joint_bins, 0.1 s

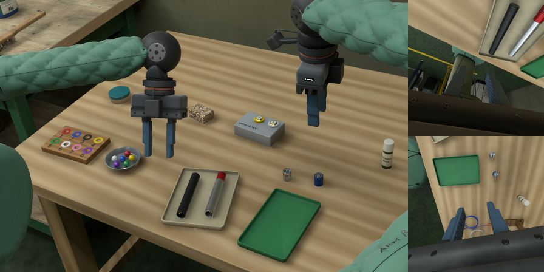R joints 121 29 -113 98 115 -80 138, 775 -59 258, 0 0 -100, 97 23 0, 40. L joints 88 55 -85 110 119 -100 -101, 645 245 141, -46 -19 -87, 37 -93 1, 38. Torso joints 531. Camera -45 -472 900, 61 52 -60, 58 -81 -11

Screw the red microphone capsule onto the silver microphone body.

done
